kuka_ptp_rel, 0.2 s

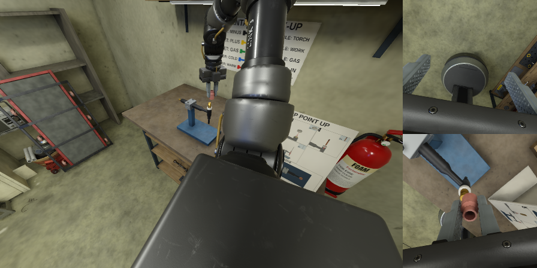R joints -8 145 -46 103 -24 42 -24, 295 -671 1119, 0 -1 -100, -72 -70 1, 23. L joints 119 -3 -127 59 -72 44 150, 627 86 1103, 0 0 -100, 0 -100 0, 110. Torso joints 742. Base. Head -66 43. Camera 84 -75 1443, 30 -67 -68, -91 -41 0

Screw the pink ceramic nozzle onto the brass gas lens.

R: PTP_REL {A1 1.17, A2 -1.56, A3 2.70, A4 1.44, A5 -3.75, A6 -2.05, A7 -0.03}
R: GRIP(0.0)
L: PTP_REL {A1 0.01, A2 -0.04, A3 -0.11, A4 -0.15, A5 0.00, A6 0.14, A7 -0.12}
